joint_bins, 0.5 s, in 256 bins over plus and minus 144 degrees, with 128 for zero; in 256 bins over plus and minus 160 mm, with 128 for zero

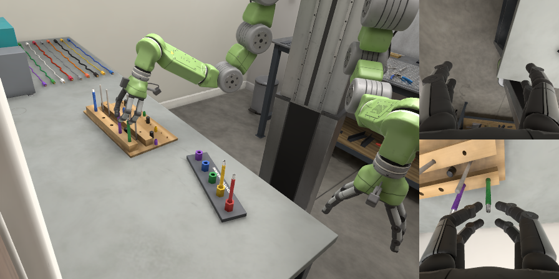R joints 27 1 19 100 145 116 43, 517 -400 141, 40 -13 -91, 31 95 0, 22, tips 18 -19 147, 18 19 147, -18 19 147, -18 -18 146. L joints 26 -17 76 52 122 145 -173, 452 376 177, 0 0 -100, 0 -100 0, 126, tips 18 74 147, 18 -74 147, -18 -74 147, -18 74 147. Torso joints 831. Base. Camera 1054 394 670, -67 -51 -54, -65 76 8

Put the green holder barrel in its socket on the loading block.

128 128 127 128 129 126 129 5 128 135 128 128 123 128 128 123 128 128 133 128 128 128 128 128 128 128 128 255 128 128 128 128 128 128 128 128 128 128 128 128 128 128 128 128
